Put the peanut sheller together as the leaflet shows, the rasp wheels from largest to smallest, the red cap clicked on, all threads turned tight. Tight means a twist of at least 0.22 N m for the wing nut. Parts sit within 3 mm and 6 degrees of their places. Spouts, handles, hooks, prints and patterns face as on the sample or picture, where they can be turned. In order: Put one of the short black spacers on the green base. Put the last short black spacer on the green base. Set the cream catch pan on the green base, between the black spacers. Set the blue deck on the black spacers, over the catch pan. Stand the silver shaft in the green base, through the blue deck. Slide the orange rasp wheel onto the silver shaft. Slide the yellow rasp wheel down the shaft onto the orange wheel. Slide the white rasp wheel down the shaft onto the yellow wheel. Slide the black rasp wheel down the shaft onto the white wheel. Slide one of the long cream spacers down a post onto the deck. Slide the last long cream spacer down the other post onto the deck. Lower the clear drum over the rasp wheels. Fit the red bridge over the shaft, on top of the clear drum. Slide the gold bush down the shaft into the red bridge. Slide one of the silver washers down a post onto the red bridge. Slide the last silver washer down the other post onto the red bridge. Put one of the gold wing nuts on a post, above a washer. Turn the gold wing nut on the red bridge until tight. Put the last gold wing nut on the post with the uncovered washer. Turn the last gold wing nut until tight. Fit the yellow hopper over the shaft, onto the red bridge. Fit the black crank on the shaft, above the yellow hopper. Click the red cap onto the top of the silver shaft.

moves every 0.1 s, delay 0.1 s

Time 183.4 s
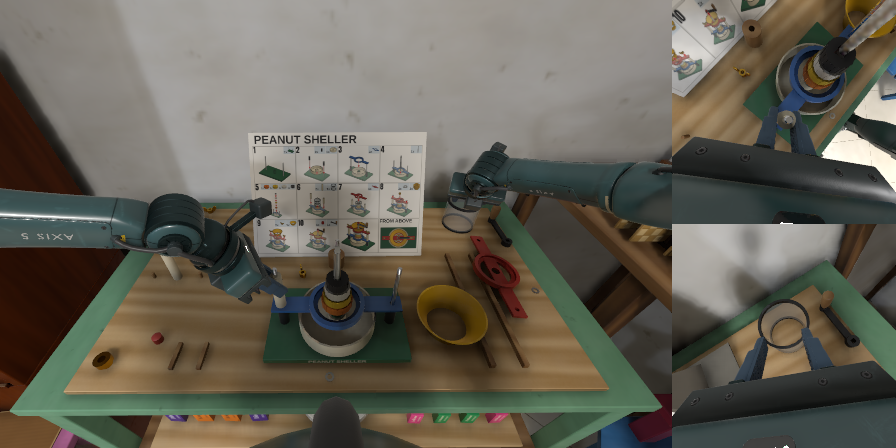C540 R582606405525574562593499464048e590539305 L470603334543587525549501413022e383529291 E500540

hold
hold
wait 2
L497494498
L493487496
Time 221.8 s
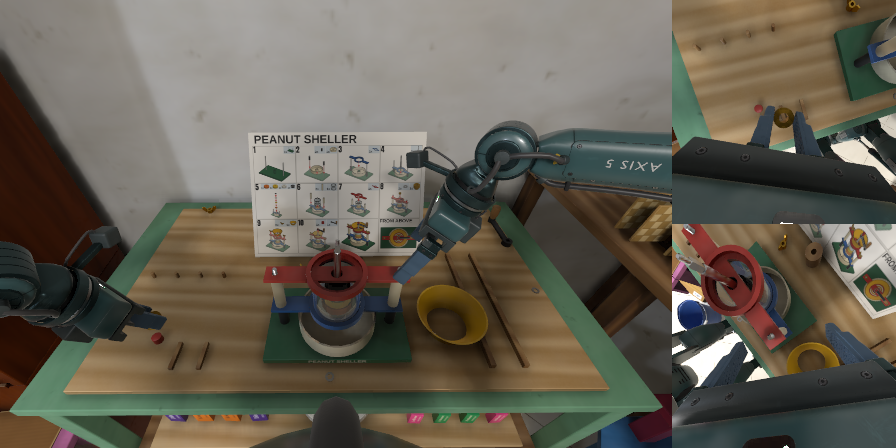C540 R532589339465593507548512587110e609526289 L425602321519591538588502453027e362538249 E500540

R548516510494516494500 L546474509
R548517510494515494500 L546474509500498500500
R549518509494515494500 L546474508500498500500
R548518509495515494500 L546474509500497500500e526479549
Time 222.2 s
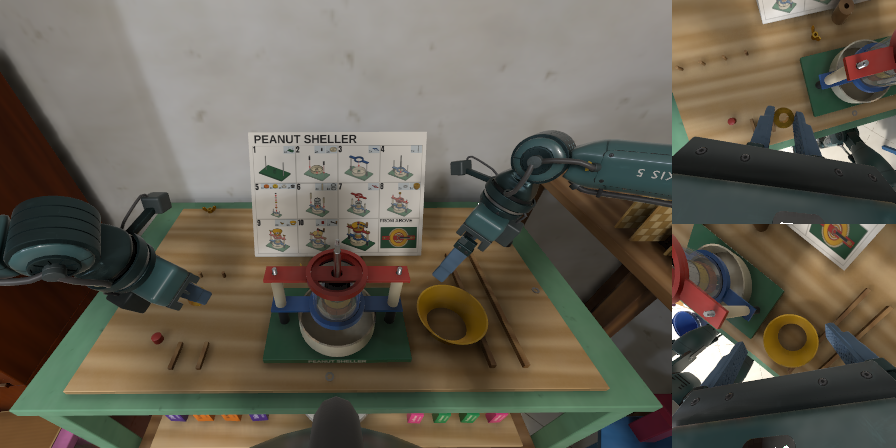C540 R554597343474596505568515572110e614529283 L445591325517591539590502456027e369532271 E500540

R548518510495516494500 L546474509e530478546
R548518510496516493500 L546473509500498500500e535478543
R548518509496515493500 L545473509500498500500e538478538
R548518509496515494500 L546474509500498499500e540478533
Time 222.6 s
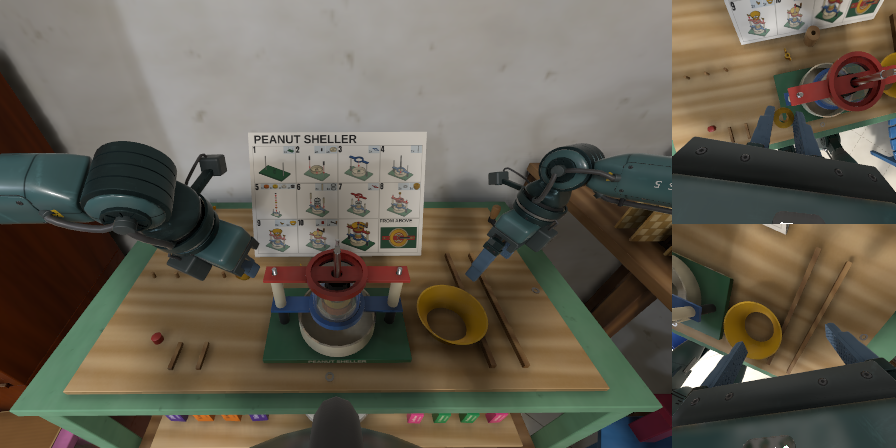C540 R575604347484599503584512553110e616531281 L465579329516591539591502460027e384522290 E500540

R548518510497516494500 L546474509500498499500
R547517510498516493500e499503502 L545474509500498500500
R547517509498516493500e498503503 L545474509501498500500
R544515509498514494500e497504504 L543477508501498499500
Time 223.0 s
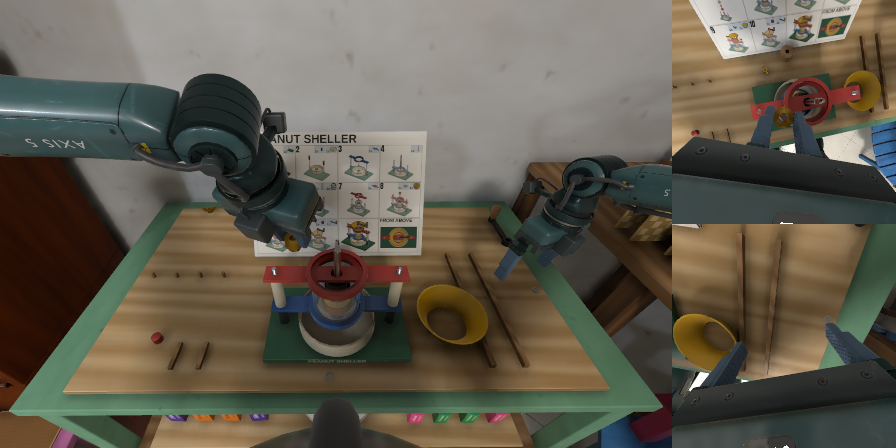C540 R596612351494600501595505531110e616533281 L485568333515591540593502463027e403513302 E500540

R538514508498512494500 L537483507500498499500
R529511506499510495500 L523497504500499500500
R520507504500507497500 L509510502
R510503502 L501510501
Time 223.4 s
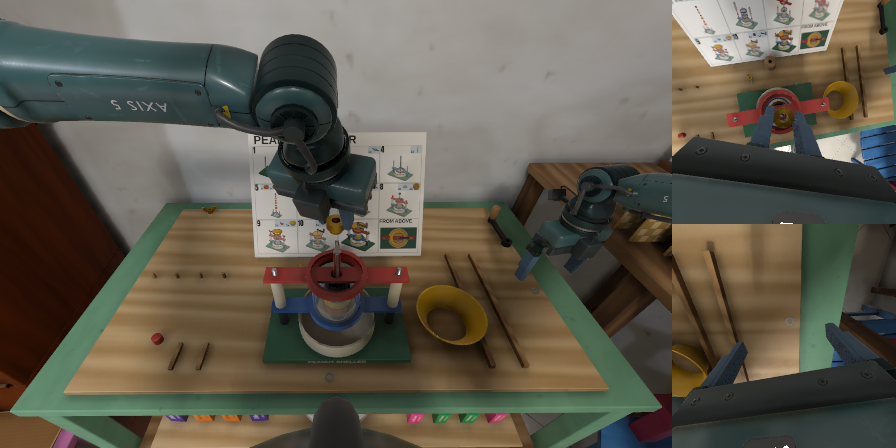C540 R609617353500600500599500516110e614536283 L496566335514590540593501464027e414512306 E500540

hold
hold
hold
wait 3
L500506500
